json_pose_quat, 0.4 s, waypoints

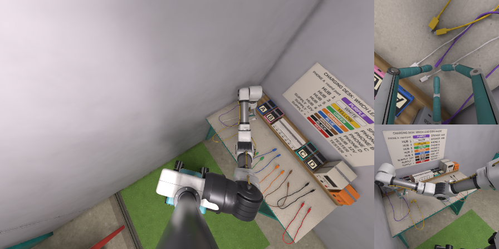R 636 -325 53, -3 -17 -98, 57 81 -16, 24, tips 0 -18 199, 16 9 200, -16 9 199. Base. Camera 32 7 1142, 35 9 -93, 24 -97 0
{"arm": {"position": [0.636, -0.325, 0.053], "rotation": [0.014, 0.299, 0.950, -0.087], "gripper": 0.024, "thumb": [0.000, -0.018, 0.199], "index": [0.016, 0.009, 0.200], "middle": [-0.016, 0.009, 0.199]}, "base": [0.000, 0.000, 0.000]}

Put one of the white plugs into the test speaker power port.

{"arm": {"position": [0.640, -0.320, 0.068], "rotation": [0.038, 0.076, 0.981, -0.172], "gripper": 0.023}}
